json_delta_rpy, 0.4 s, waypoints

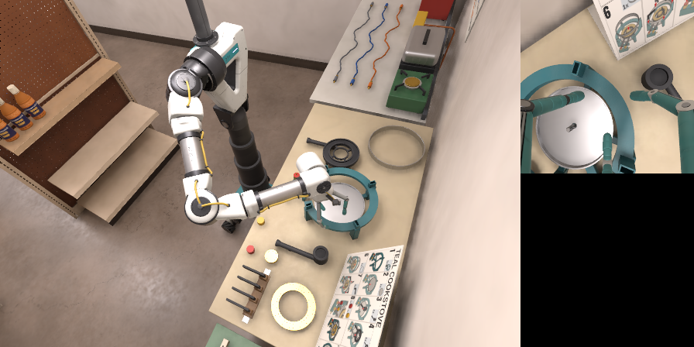R 543 -165 144, 29 2 -96, -77 -59 -25, 82, tips 0 -47 199, 41 24 199, -41 24 200. Base. Camera 724 -667 1222, -41 41 -82, 83 54 -14

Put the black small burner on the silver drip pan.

{"arm": {"position": {"x": 13.3, "y": -104.8, "z": -8.7}, "rotation": {"roll": -0.1, "pitch": -2.9, "yaw": 0.9}, "thumb": {"thumb_x": 0.0, "thumb_y": -0.2, "thumb_z": 0.0}, "index": {"index_x": -0.2, "index_y": 0.1, "index_z": 0.0}, "middle": {"middle_x": 0.3, "middle_y": 0.1, "middle_z": 0.0}}, "base": {"forward": 0.1, "left": 0.0, "turn_left": 0.0}}
